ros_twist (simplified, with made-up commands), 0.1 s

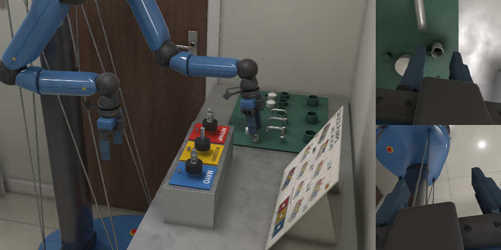R 162 -215 92, 0 0 -100, -1 -100 0, 94. L 589 98 62, 20 -6 -98, -26 -96 0, 38. Base. Camera 736 -1519 925, -21 86 -47, 97 24 1

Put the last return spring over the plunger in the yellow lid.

right_twist: {linear: {x: 0.000, y: 0.000, z: 0.000}, angular: {x: 0.00, y: 0.00, z: 0.00}}
right_gripper: {position: 0.094}
left_twist: {linear: {x: 0.014, y: -0.007, z: -0.100}, angular: {x: 0.00, y: 0.00, z: 0.00}}
left_gripper: {position: 0.038}
cmd_vel: {linear: {x: 0.000, y: 0.000}, angular: {z: 0.00}}
